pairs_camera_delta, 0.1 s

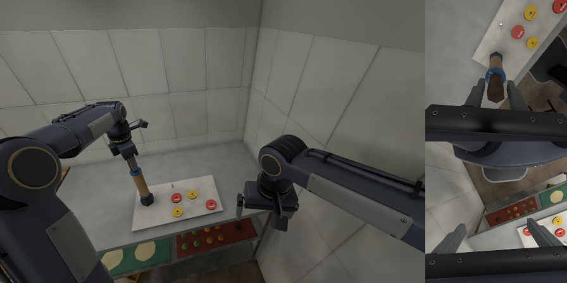R 132 204 449, 0 79 62, -100 -5 6, 110. L -311 87 645, 0 79 62, 66 46 -59, 39. Base. Camera 1559, 0 -79 -62

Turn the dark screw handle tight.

R: position x=+0 y=+0 z=+0 rotation rx=+0.1 ry=+0.0 rz=+0.0 | L: position x=+0 y=+1 z=+1 rotation rx=-0.1 ry=-4.3 rz=-3.4 grip=-39 | base forward=+0 left=+0 turn_left=+0.0
